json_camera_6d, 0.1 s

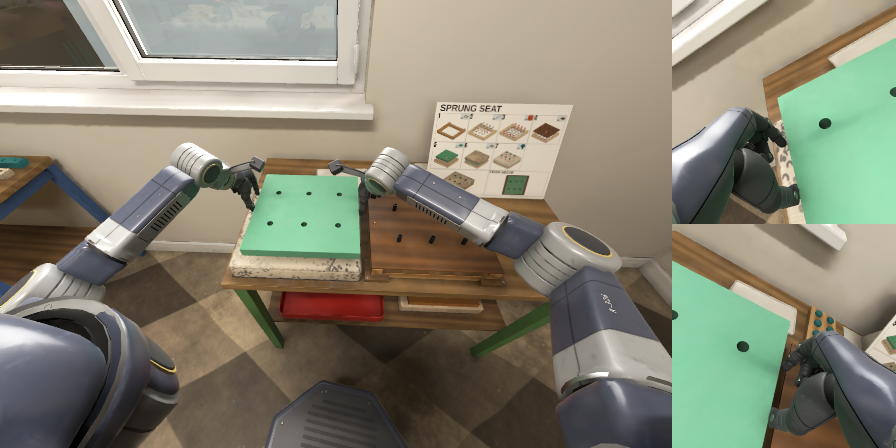R 72 -61 697, -14 62 77, 16 -76 63, 32, tips 12 15 125, 15 79 126, 6 43 74, -10 40 66, -21 39 59. L -232 -71 704, 14 63 76, 8 76 -64, 32, tips 12 -14 124, 15 -79 125, 6 -44 75, -10 -40 66, -21 -39 60. Base. Head 11 50. Camera 611, 0 -64 -77
{"right": {"position": [0.072, -0.061, 0.697], "rotation": [-0.977, -0.214, -0.012, 0.159, -0.758, 0.633], "gripper": 0.032, "thumb": [0.012, 0.015, 0.125], "index": [0.015, 0.079, 0.126], "middle": [0.006, 0.043, 0.074], "ring": [-0.010, 0.040, 0.066], "little": [-0.021, 0.039, 0.059]}, "left": {"position": [-0.232, -0.071, 0.704], "rotation": [0.986, -0.155, -0.057, 0.082, 0.762, -0.642], "gripper": 0.032, "thumb": [0.012, -0.014, 0.124], "index": [0.015, -0.079, 0.125], "middle": [0.006, -0.044, 0.075], "ring": [-0.010, -0.040, 0.066], "little": [-0.021, -0.039, 0.060]}, "base": [0.000, 0.000, 0.000], "head": [0.196, 0.870]}

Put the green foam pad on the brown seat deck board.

{"right": {"position": [0.120, -0.062, 0.695], "rotation": [-0.976, -0.218, -0.014, 0.160, -0.756, 0.635], "gripper": 0.032, "thumb": [0.019, 0.014, 0.125], "index": [0.015, 0.080, 0.126], "middle": [0.006, 0.043, 0.074], "ring": [-0.010, 0.040, 0.067], "little": [-0.021, 0.039, 0.059]}, "left": {"position": [-0.179, -0.073, 0.702], "rotation": [0.986, -0.156, -0.056, 0.084, 0.761, -0.644], "gripper": 0.033, "thumb": [0.018, -0.013, 0.124], "index": [0.015, -0.079, 0.125], "middle": [0.006, -0.044, 0.075], "ring": [-0.010, -0.040, 0.067], "little": [-0.021, -0.039, 0.060]}, "base": [0.000, 0.000, 0.000], "head": [0.195, 0.870]}
